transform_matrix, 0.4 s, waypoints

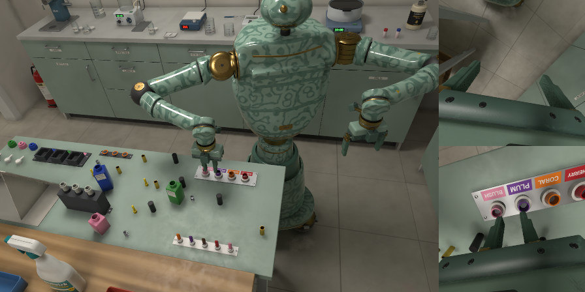R 312 -343 59, 0 0 -100, 36 93 -1, 30. L 399 199 132, 0 0 -100, 0 100 0, 110. Base. Camera 1125 -323 952, -72 2 -69, 12 99 -9
right matrix: -0.931 0.364 -0.004 0.312 0.364 0.931 -0.005 -0.343 0.002 -0.006 -1.000 0.059; gripper: 0.030
left matrix: -1.000 0.000 -0.001 0.399 0.000 1.000 0.000 0.199 0.001 0.000 -1.000 0.132; gripper: 0.110
base: 0.000 0.000 0.000

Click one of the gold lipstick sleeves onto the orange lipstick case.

right matrix: -0.899 0.437 -0.006 0.314 0.437 0.899 0.000 -0.492 0.005 -0.002 -1.000 0.073
left matrix: -1.000 0.000 -0.001 0.399 0.000 1.000 0.000 0.198 0.001 0.000 -1.000 0.132
